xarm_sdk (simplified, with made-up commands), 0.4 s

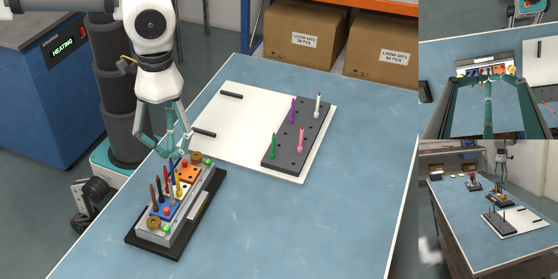R 478 -421 150, 0 0 -100, 60 80 0, 5, tips 0 -7 199, 7 5 200, -9 5 200. Base. Camera 868 -935 754, -37 64 -67, 89 46 -5
arm.set_servo_cartesian([478.4, -420.8, 149.7, 179.9, 0.0, 143.4])
arm.set_gripper_position(25)
arm.move_thumb(0.0, -7.4, 199.3)
arm.move_index(7.3, 5.3, 199.8)
arm.move_middle(-9.0, 5.2, 199.9)
base.move(0.0, 0.0, 0.0)

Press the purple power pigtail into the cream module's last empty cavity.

arm.set_servo_cartesian([513.4, -339.5, 163.1, 179.8, 0.2, 140.2])
arm.set_gripper_position(99)
arm.move_thumb(0.0, -16.4, 199.3)
arm.move_index(14.3, 8.3, 199.8)
arm.move_middle(-15.0, 9.2, 199.9)
base.move(-0.1, 0.0, 0.0)
